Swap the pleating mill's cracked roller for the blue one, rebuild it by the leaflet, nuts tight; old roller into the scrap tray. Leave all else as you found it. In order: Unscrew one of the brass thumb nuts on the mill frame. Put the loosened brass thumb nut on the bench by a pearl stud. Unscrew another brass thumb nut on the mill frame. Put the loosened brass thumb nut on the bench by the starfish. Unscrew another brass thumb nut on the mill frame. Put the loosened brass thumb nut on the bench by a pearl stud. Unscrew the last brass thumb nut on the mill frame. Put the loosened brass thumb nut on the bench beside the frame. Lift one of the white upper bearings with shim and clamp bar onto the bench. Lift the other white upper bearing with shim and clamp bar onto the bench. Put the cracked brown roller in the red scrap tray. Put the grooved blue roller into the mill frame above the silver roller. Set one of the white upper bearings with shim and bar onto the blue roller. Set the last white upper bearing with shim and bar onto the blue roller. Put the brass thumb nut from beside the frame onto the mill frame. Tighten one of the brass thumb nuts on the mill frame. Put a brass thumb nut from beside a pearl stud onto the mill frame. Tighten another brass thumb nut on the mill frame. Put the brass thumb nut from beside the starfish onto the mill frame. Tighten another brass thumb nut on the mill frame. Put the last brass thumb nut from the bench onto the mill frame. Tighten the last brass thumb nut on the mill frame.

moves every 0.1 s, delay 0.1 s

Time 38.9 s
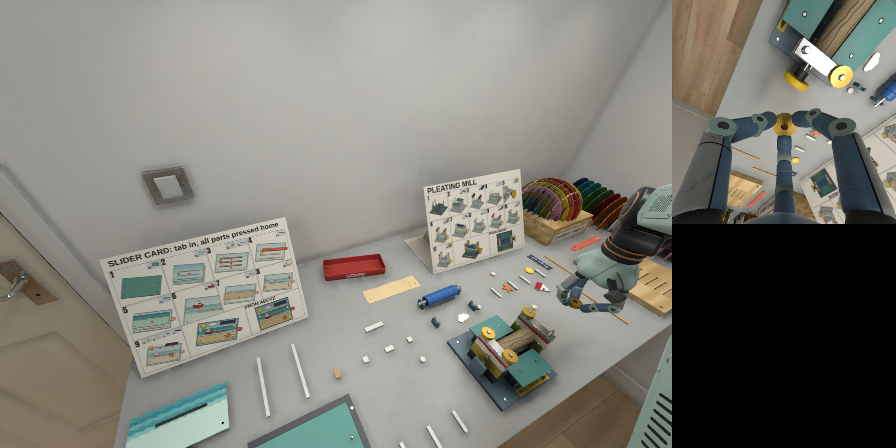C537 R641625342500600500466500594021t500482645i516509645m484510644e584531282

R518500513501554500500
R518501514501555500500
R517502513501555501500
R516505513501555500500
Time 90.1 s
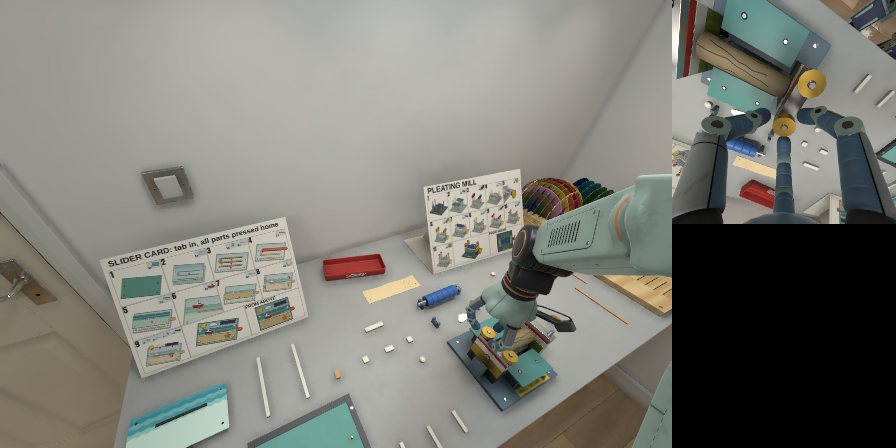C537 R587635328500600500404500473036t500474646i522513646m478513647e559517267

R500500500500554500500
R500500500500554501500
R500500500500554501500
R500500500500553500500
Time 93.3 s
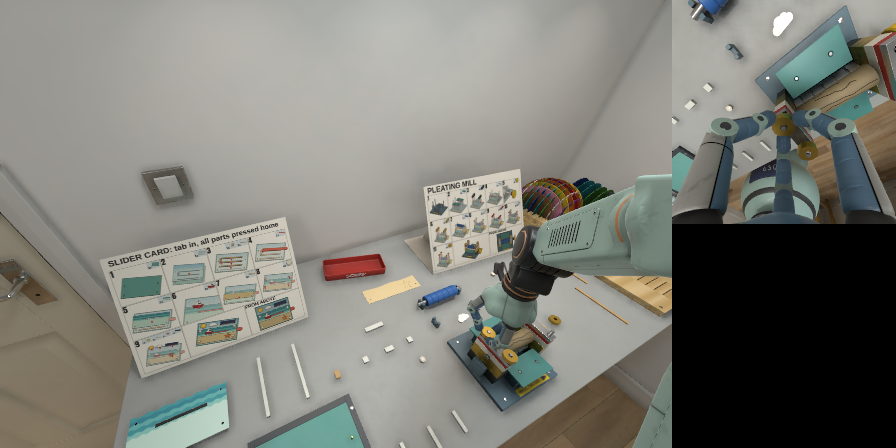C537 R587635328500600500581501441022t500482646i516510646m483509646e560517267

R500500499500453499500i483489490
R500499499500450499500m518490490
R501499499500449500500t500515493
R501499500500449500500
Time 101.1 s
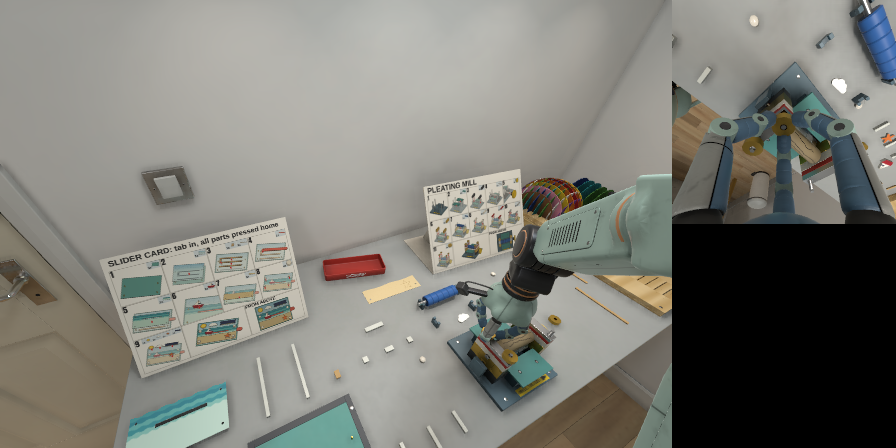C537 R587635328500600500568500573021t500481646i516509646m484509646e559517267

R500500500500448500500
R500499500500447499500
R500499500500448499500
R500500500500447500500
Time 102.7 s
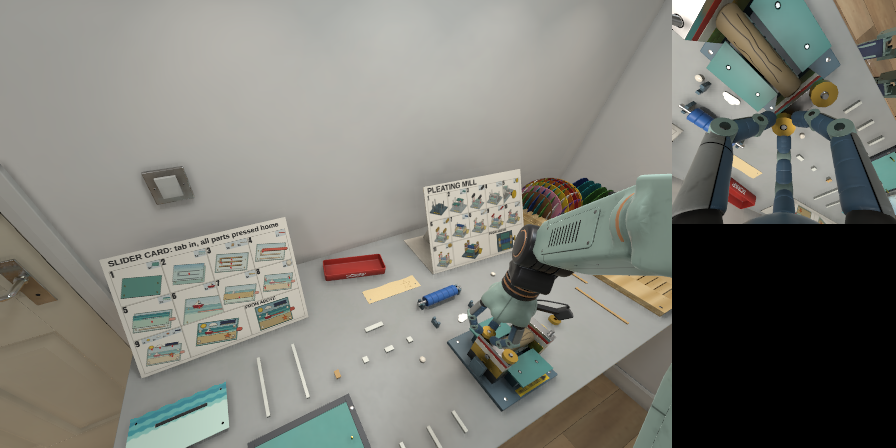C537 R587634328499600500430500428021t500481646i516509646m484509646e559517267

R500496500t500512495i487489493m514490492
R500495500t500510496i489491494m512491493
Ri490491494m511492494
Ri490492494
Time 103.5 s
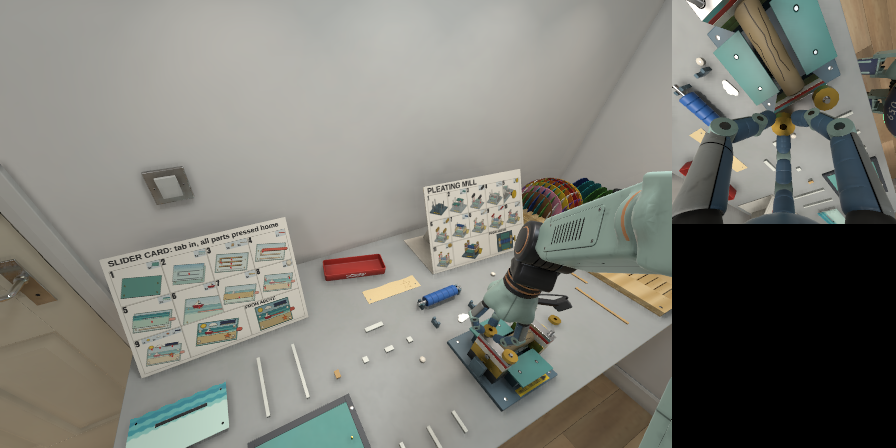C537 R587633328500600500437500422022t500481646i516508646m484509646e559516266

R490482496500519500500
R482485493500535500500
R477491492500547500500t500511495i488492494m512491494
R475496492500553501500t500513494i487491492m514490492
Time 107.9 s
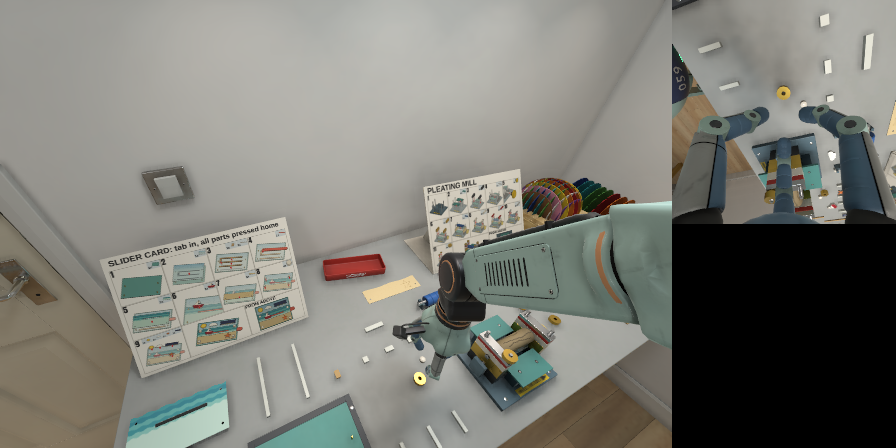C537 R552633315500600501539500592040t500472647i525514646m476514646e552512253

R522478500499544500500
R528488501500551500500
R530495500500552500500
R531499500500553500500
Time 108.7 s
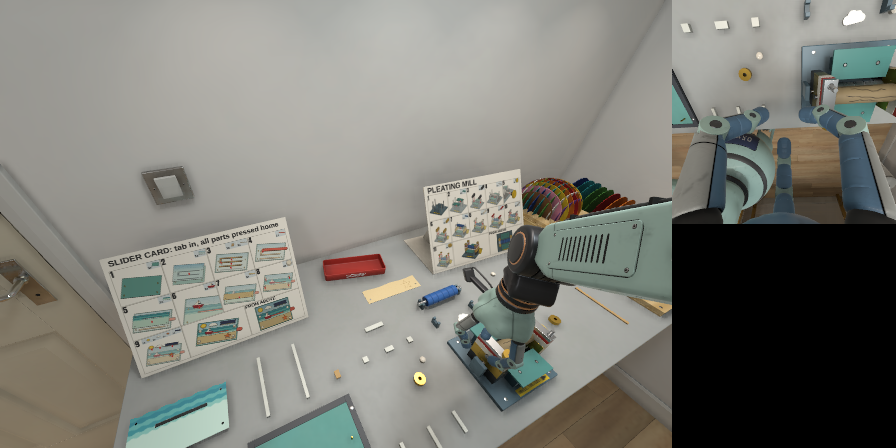C537 R575625315499600500596501473040t500472647i525514646m476514646e552511248

R531502500500552500500
R531505500500551500500
R528509500500547499500
R520515500500531499500
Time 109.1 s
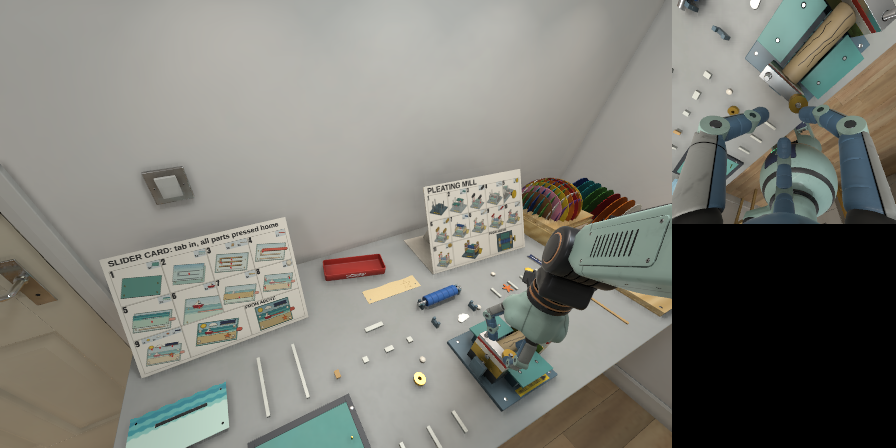C537 R588626315499600500551501414040t500472647i525514646m476514646e554512253

R511520501500515499500
R504519500
R500516500
R499509500500500500500
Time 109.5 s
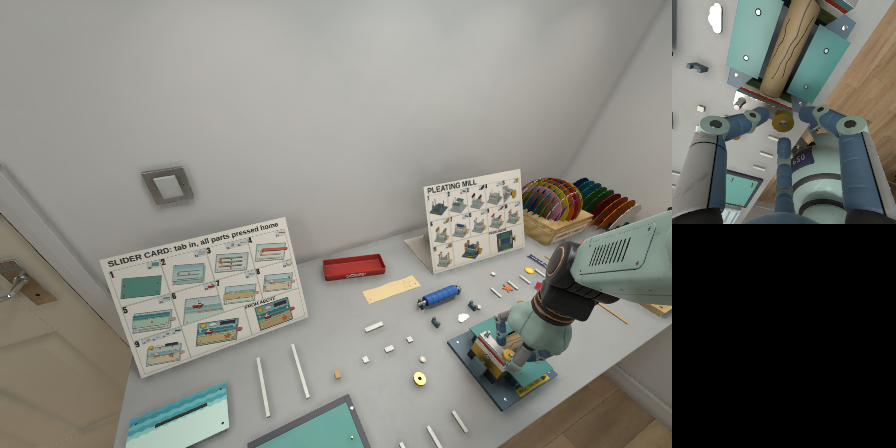C537 R593634315500600500531500405040t500472647i525514646m476514646e558514259

hold
hold
R500500500t500506500i496498501m504497501
Rt500512500i490495501m509494501
Ri490495500m510494500
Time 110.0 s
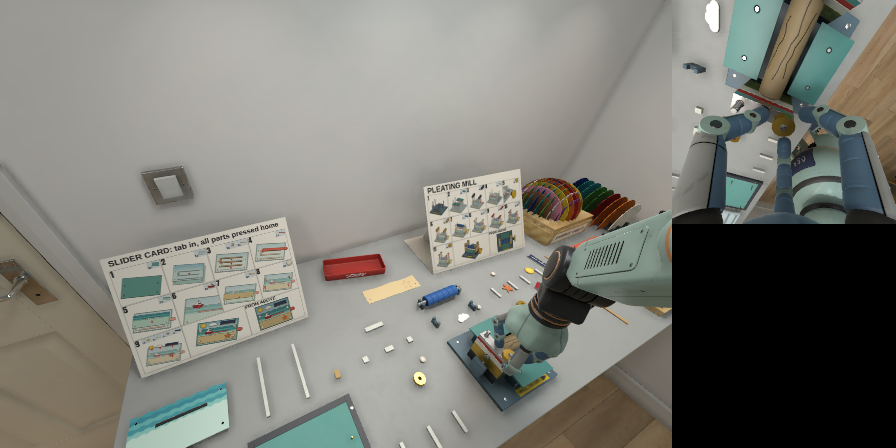C537 R593635315500600500531500405035t500475647i523513647m478513647e559515261

R500500501500498499500t500505498i493496497m507496497
R500500500500492499500t500510494i488493492m512493492
R500500500500485500500t500516491i482490488m519489487
R500500500500482500500t500512494i487492493m515492492
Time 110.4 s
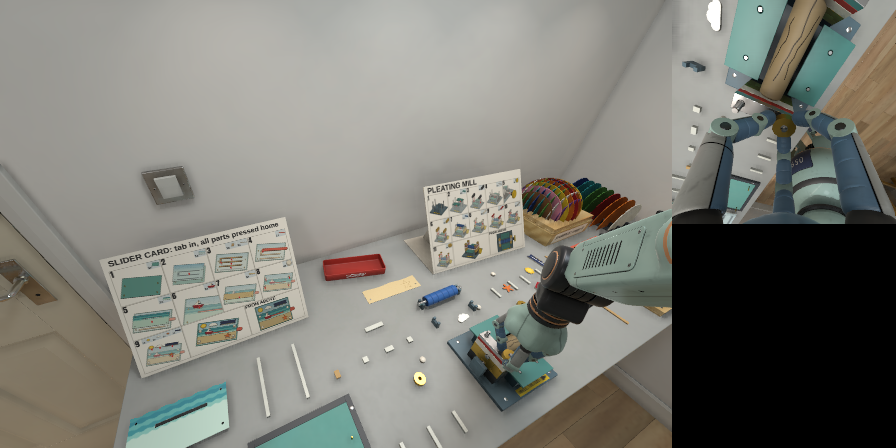C537 R593636316500600500536500407022t500481646i516509646m483509646e559515261

R500499500500482500500i489492493
R500499499500482500500t500513494i487489492m518493491
R500499500500483500500t500511495i490489493m517496492
R500499500500485500500t500512495i489488493
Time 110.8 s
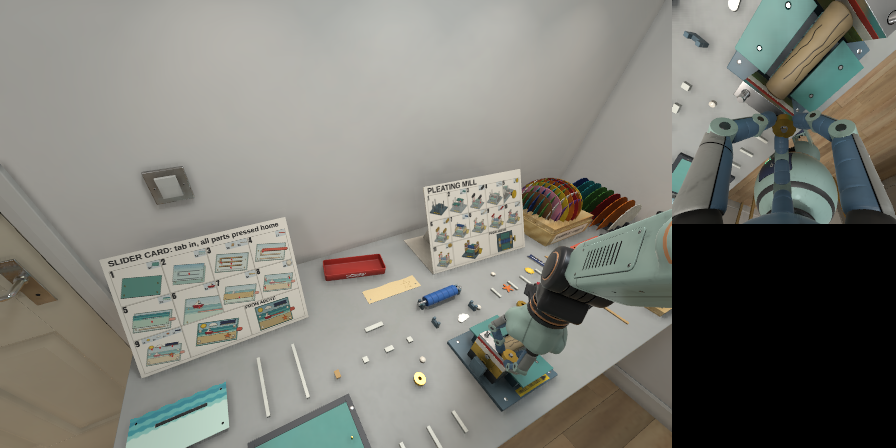C537 R593636316500600500559500420021t500482646i514511645m482506645e559515261

R501499500500486500500t500514493i488485491m520497490
R501499500500487500500t500515492i486483489m523497488
R501499500500488500500t500516491i486481488m525497487
R501499500500489500500t500516492m525499488
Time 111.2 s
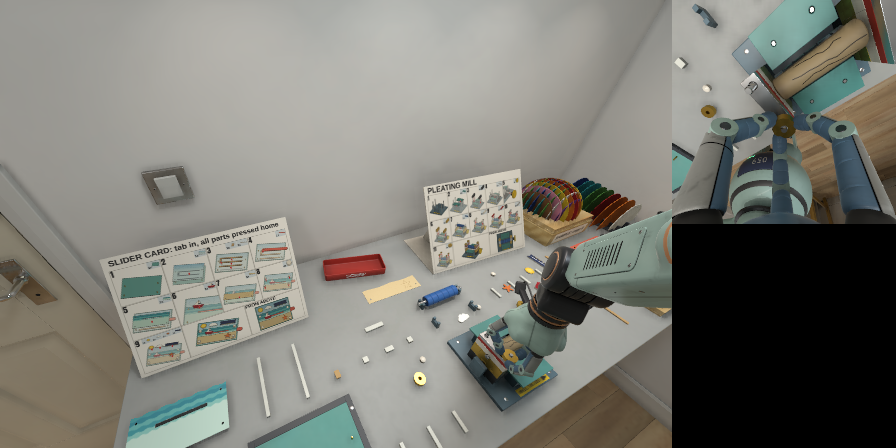C537 R593636316500600500576500435020t500482645i513513645m482504645e559515261

R501499500500490499500i487479488m526500488
R501498500500490499500i488478488m526501488
R501498500500490500500i488477488m526502488
hold
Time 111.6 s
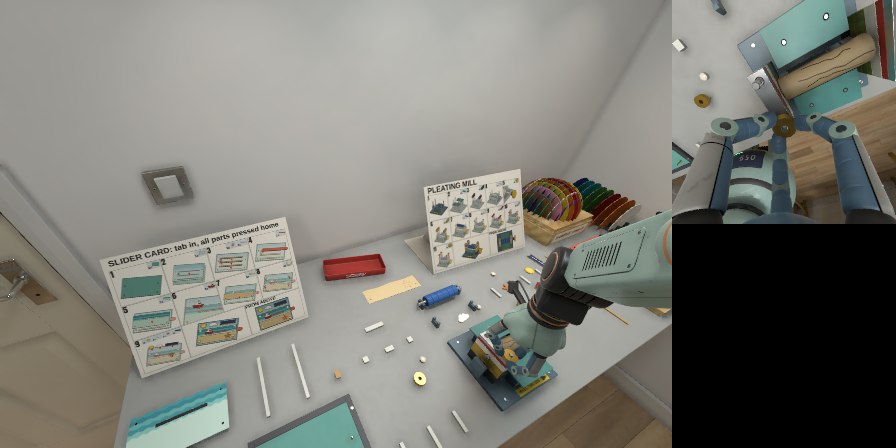C537 R592636316500600500585500447020t500482645i513513645m482503645e559515261

R501499500500497500500t499516492i488476488m527503488
hold
hold
R501499502500488500500t499514493i486481489m521501490
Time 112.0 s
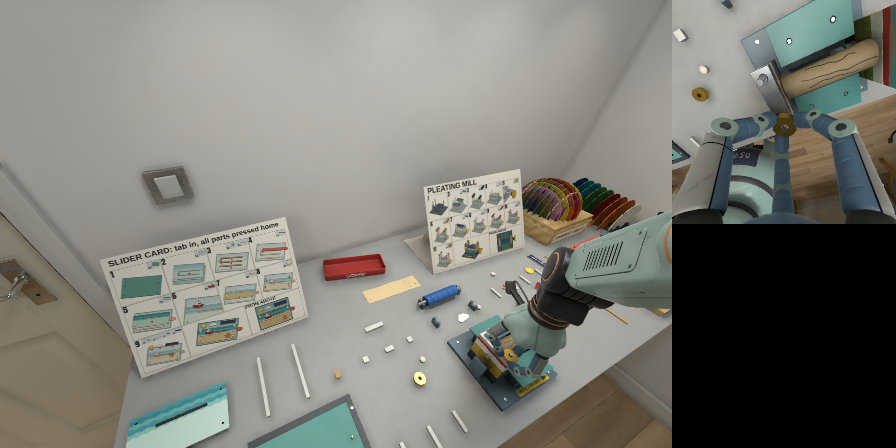C537 R592636315500600500587500450020t500482645i519508646m486509645e559514261

R502499503500475500500t499512494i486486490m514500493
R502499504500463499500t499510495i486490492m510499495
R502499504500454499500t500508496i486492493m508499496
R502499504500449499500i488493494m507499497
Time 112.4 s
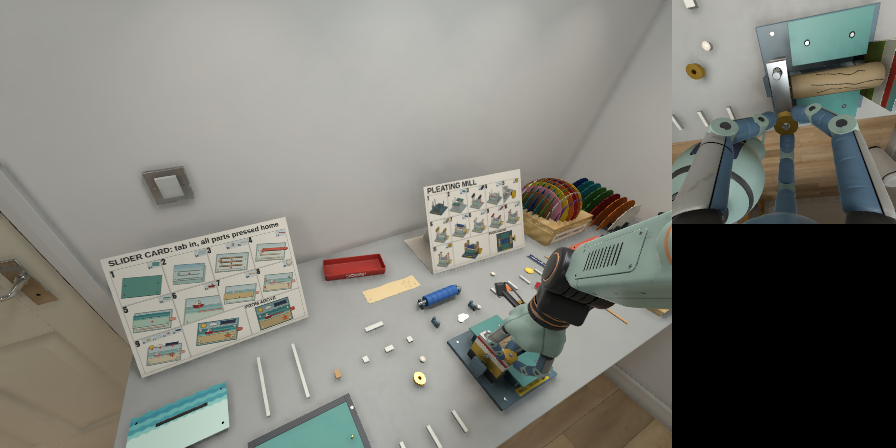C537 R592636315500600500599500490021t500483645i521506646m488511645e559515261

R501499503500448500500t500507497
R500499503500448500500t500507497i490493495m507499497
R500499503500449500500t500506497
R500500503500448500500i489493494m507499497
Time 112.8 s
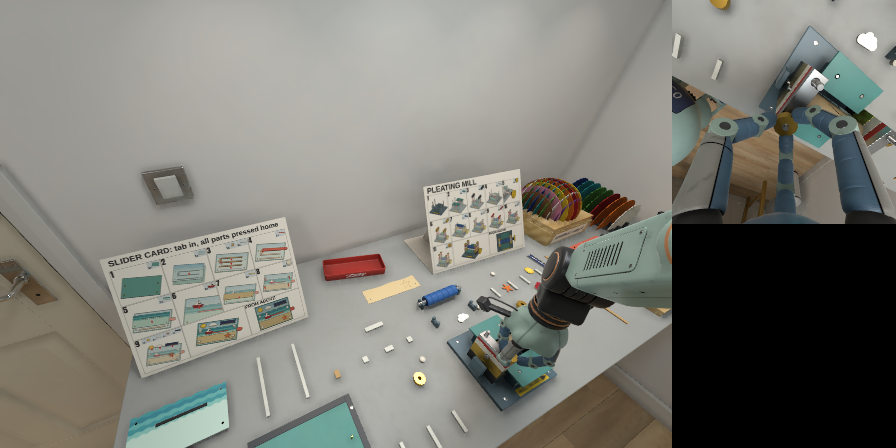C537 R593636315500600500584500554022t500482645i520507646m486511645e558515261

R499500502500448500500
R499499502500447500500
R499500501500448499500t500506498i490493495m507500497
R499500501500448499500
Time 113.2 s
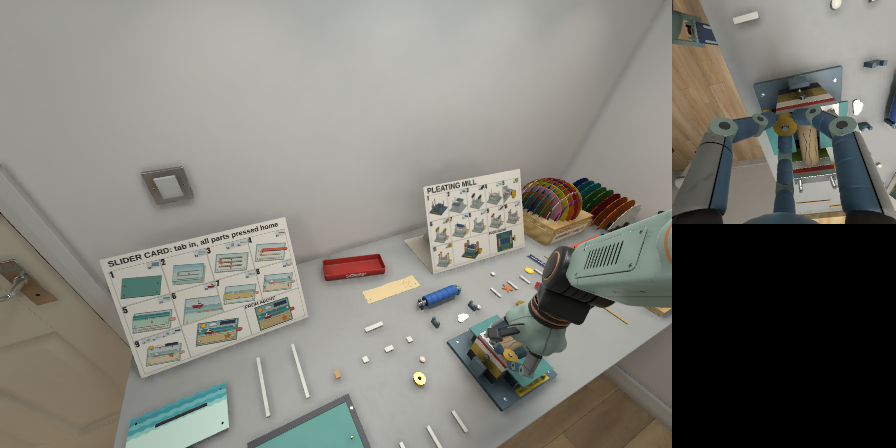C537 R593636315500600500512500599022t500482645i519508646m485510645e558515261

R498499501500449500500i491494496
R498500500500448500500i490494495
R499500500500448500500
R499500500499449500500m506499498
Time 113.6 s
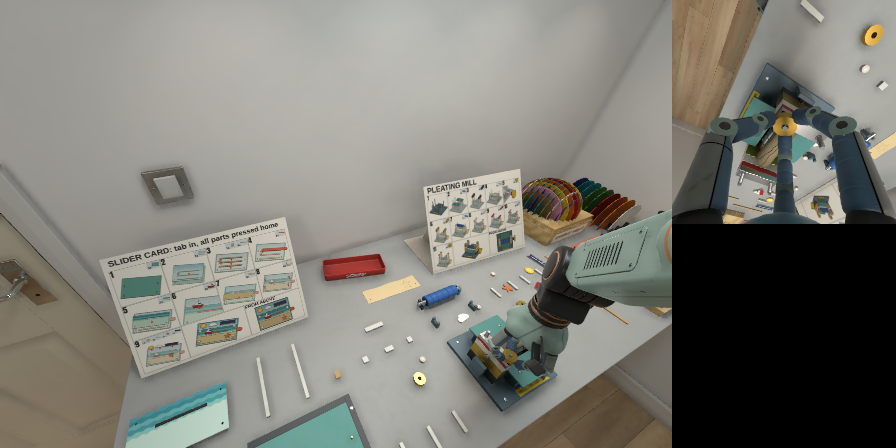C537 R593636316500600501447500585022t500482646i519508646m485510645e558515260

R499500499499449499500
R499500499500448499500
R499500499500448500500
R499500499499449500500
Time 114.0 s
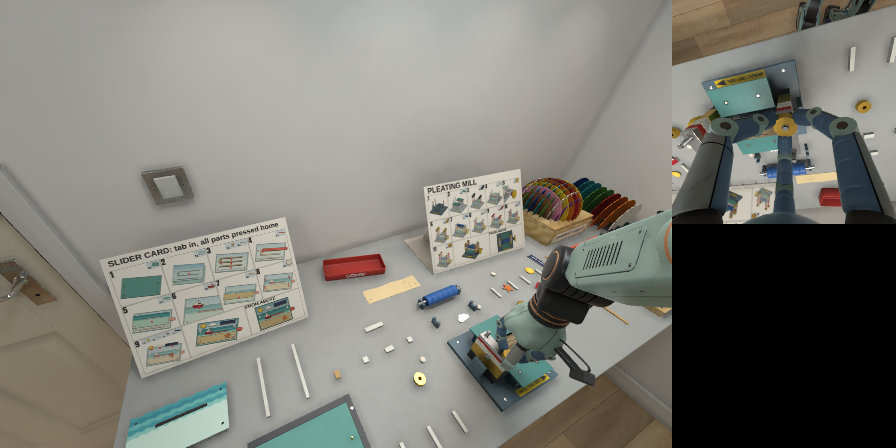C537 R593636316501600501403500524022t500482646i518509646m485510645e558515260

R499500499499449500500i489494494m507499497
R500500499500448500500
R500500499500452499500
R500500499500470499500i491493495
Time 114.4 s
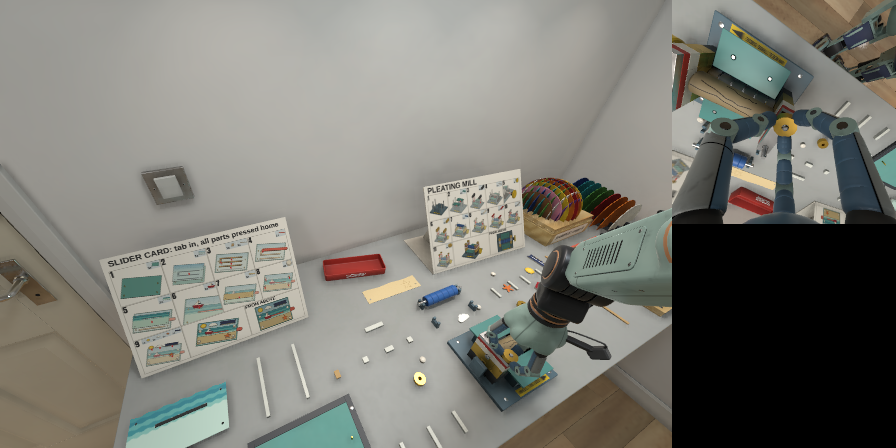C537 R593636316500600500413500450022t500482646i518510645m484510645e559515261

hold
hold
hold
Rt500503499i495496498m504499499
R501499499500502500500t500501500i499500500m501500500
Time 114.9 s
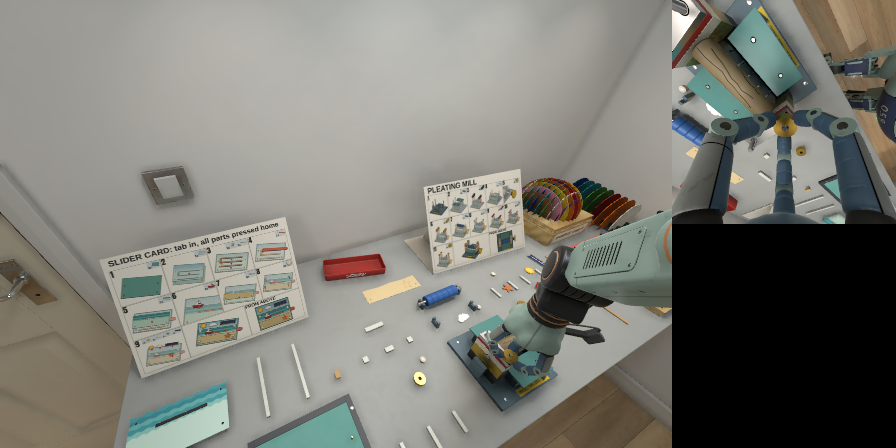C537 R593636316500600501430501429022t500482646i518510645m484510645e559515260

R501499499500506500500t500498500i502501500m498501500
R500499499500512500500t500496500i504502500m497502500
R500500499500528501500t500496500m497502500
R500500499500545501500i502501500
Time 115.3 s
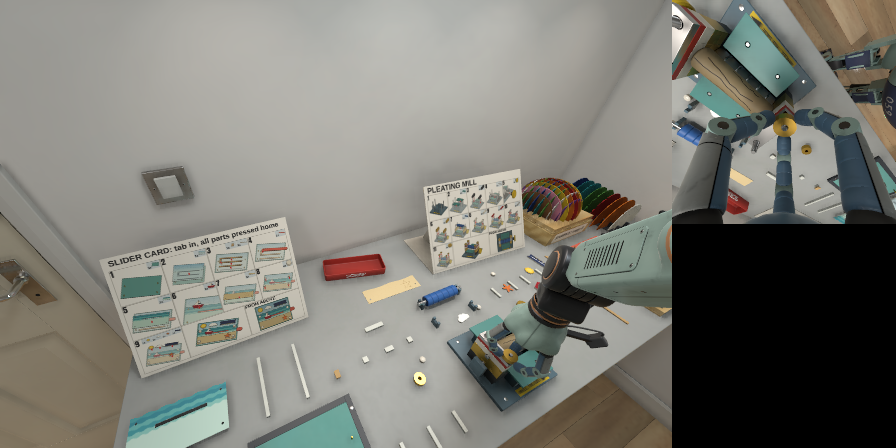C537 R593635316500600501416500446029t500478646i521512646m481511646e558514260

R500500500500552500500t500497500m498501500
R500500500500554500500t500497500i501501500m498501500
R500500500500555501500i501501501
R500500500500555501500t500498501m498501501
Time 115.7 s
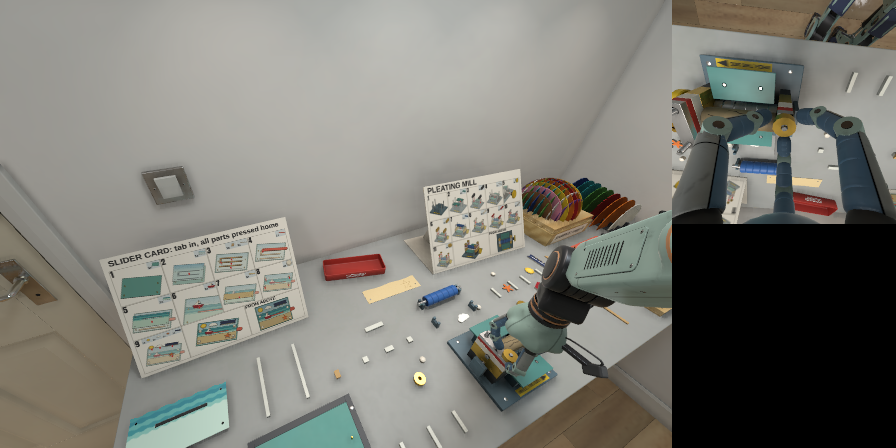C537 R593635315500600501401500513034t500475646i522512646m479512646e558514260

R500500501500554501500i501501501
R500500500500554500500
R500500500500555500500
R500500500500554501500
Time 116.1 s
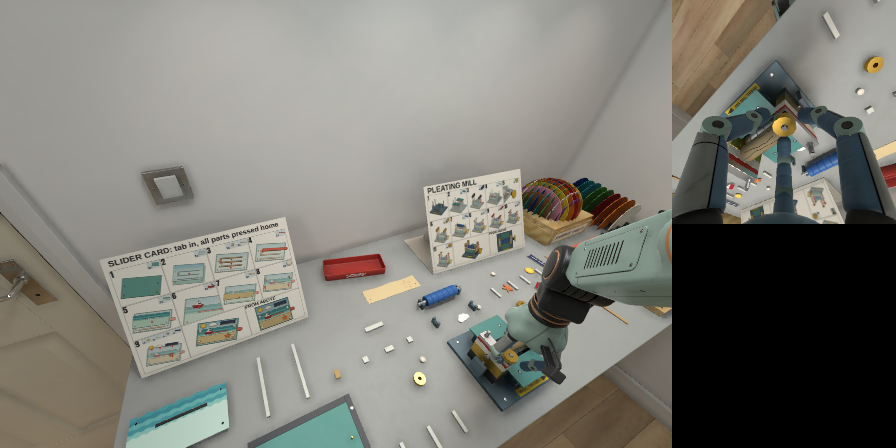C537 R593635316500600500450500586037t500474647i523513647m477513647e558514260

R500500500501554501500
R500500500500554500500
R500500500500554500500
R500500500500554501500
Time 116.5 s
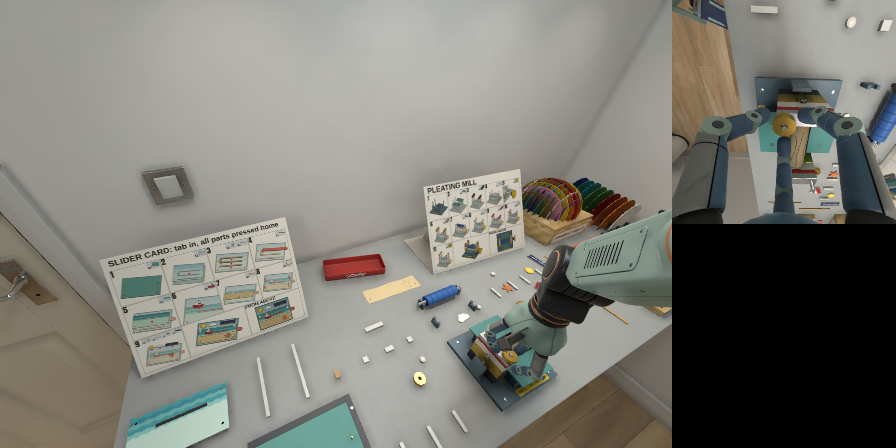C537 R593635316500600500519500598037t500474647i523513647m477513647e558514260

R500500500501554501500
R500500500501554500500
R500500500500554500500
R500500500500554501500
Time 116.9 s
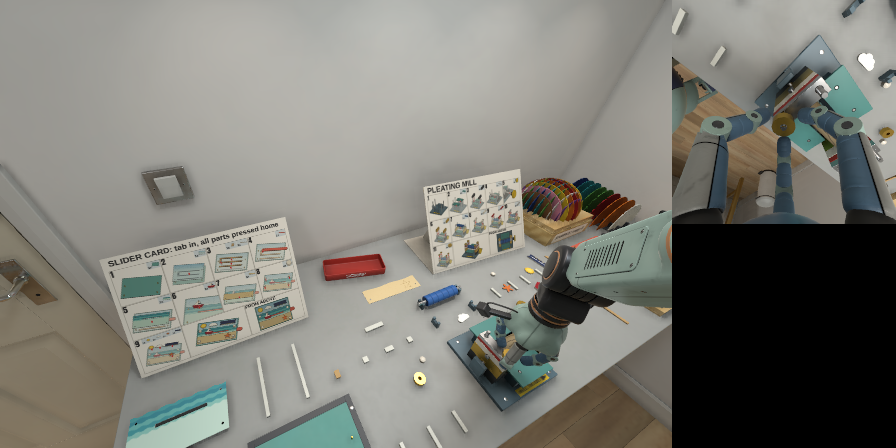C537 R593635316500600500589500545037t500474647i523513647m477513647e558514260

R500500500500554501500
R500500500500555500500
R500500500500554500500
R500500500501554500500
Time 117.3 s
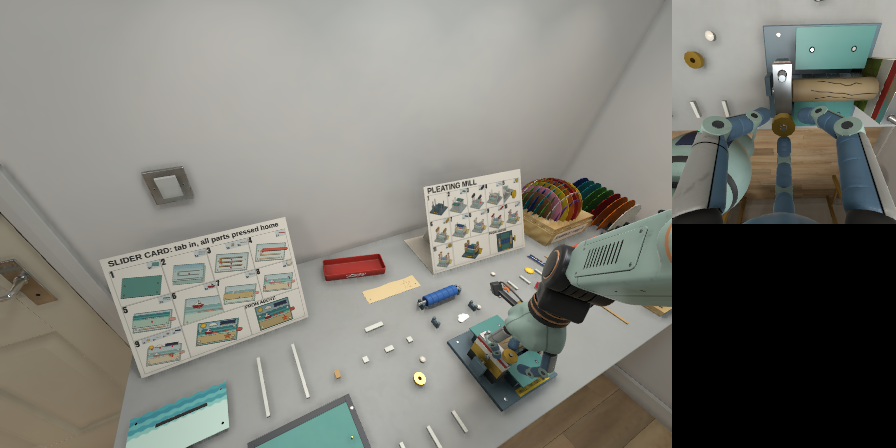C537 R593635316500600500594500467037t500474647i523513647m477513647e558515260

R500500500501554500500
R500500500500550501500
R500500500500532501500
R500500500500512500500
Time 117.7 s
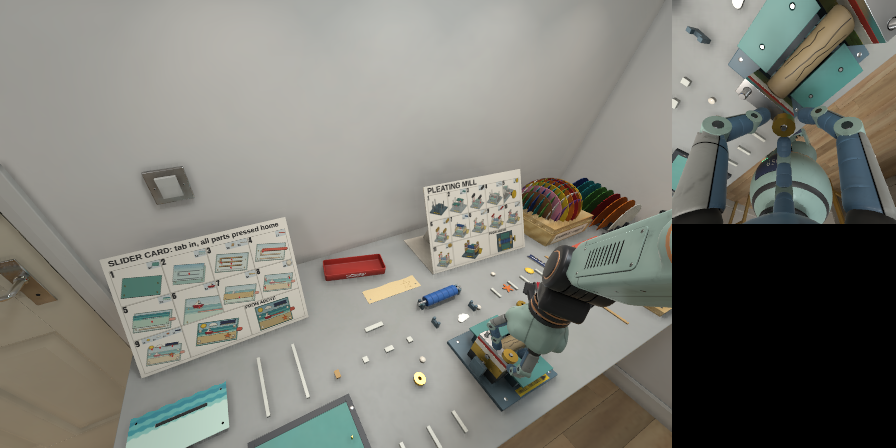C537 R593635316500600500555500417037t500474647i523513647m477513647e558514260

hold
hold
R500500500500499500500t500506500i495497500m505497500
Rm509495500
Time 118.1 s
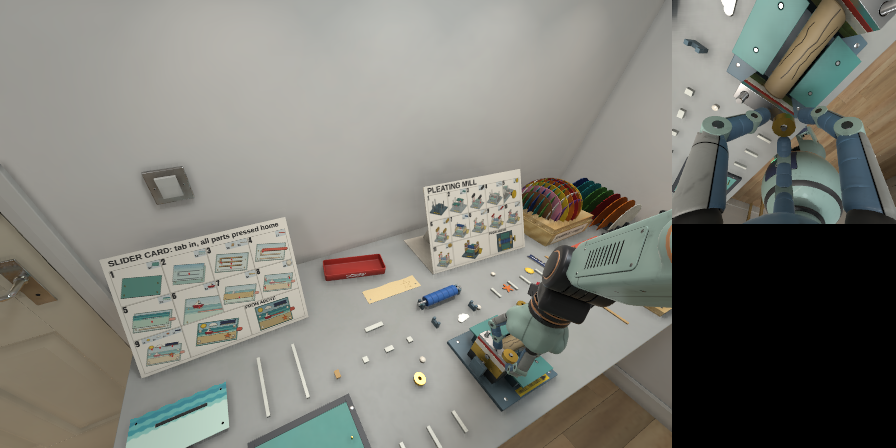C537 R593635316500600500551500414035t500475647i522513647m478513647e558514260

R500500500500499500500t500506500i495497500m505497500
R500500500500498500500t500506500i495497500m505497500
R500500500500495500500t500503499i497498499m504498499
R500500500500490500500t500506497i493495496m509495496
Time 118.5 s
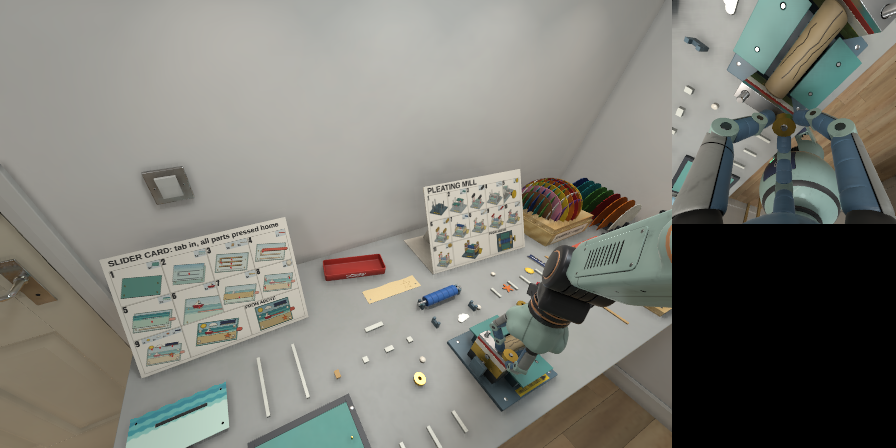C537 R593635316500600500555500416024t500480648i517510647m483510648e558514260

R500500500500481500500t500510495i488493493m514492492
R500500500500471499500t500512494i487492492m515491491
R500500500500460499500m515492492
R500500500500452500500m516492492
